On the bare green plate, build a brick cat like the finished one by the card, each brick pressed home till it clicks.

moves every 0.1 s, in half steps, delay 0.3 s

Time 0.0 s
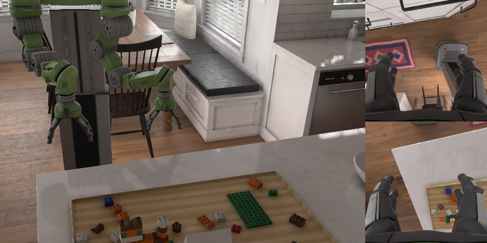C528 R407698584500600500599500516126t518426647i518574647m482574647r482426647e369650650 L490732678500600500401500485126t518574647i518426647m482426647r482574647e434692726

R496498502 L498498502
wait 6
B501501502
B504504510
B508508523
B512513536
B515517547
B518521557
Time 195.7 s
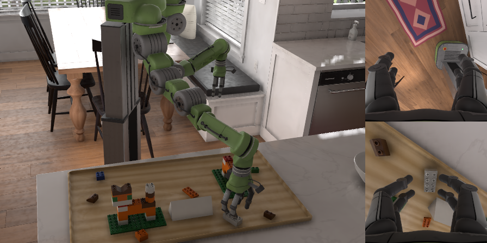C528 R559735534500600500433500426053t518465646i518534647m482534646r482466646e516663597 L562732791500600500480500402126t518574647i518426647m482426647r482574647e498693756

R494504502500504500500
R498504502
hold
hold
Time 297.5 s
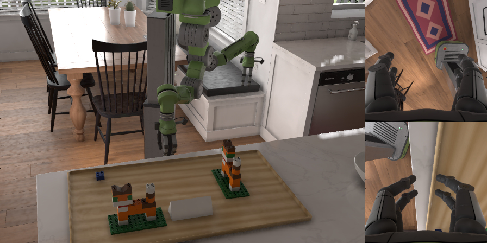C528 R495736631500600499533499405040t518472647i518528647m482528646r482472646e522693701 L609732834500600500480500402126t518574647i518426647m482426647r482574647e544692799

hold
hold
hold
hold
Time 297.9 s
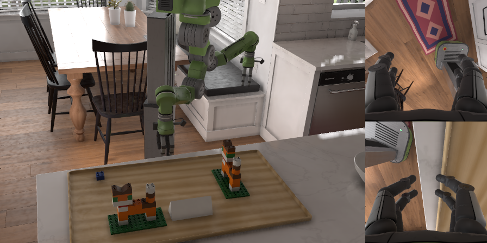C528 R493739635500600500526500404040t518472647i518528647m482528646r482472646e523694704 L609732834500600500480500402126t518574647i518426647m482426647r482574647e544692799

hold
R500502498
hold
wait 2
R500508500
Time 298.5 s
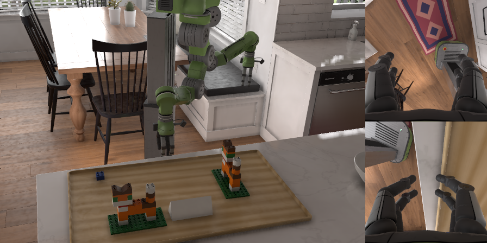C528 R493739635500600500527500404040t518472647i518528647m482528646r482472646e523694703 L609732834500600500480500402126t518574647i518426647m482426647r482574647e544692799

R500518500
R500522500
R498520500
R498516500
R498514500
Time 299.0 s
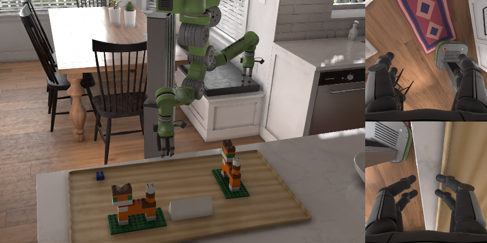C528 R493741634500600500527500404040t518472647i518528647m482528646r482472646e523695703 L609732834500600500480500402126t518574647i518426647m482426647r482574647e544692799

R500510498
R502508494m500502501
R505506484i500503501m500503501
R509506472
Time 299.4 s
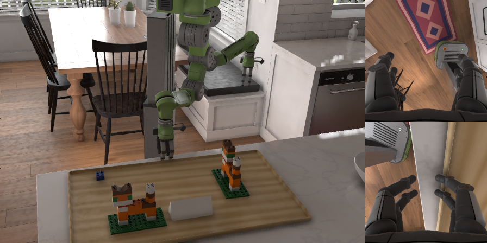C528 R493744634500600500527500404038t518472647i518526646m482526646r482472646e523696704 L609732834500600500480500402126t518574647i518426647m482426647r482574647e544692799

R513506456i500507502m500507502
R516506443i500513503m500513503
R520506433i500518504m500518504
R522508427i500522505m500522505
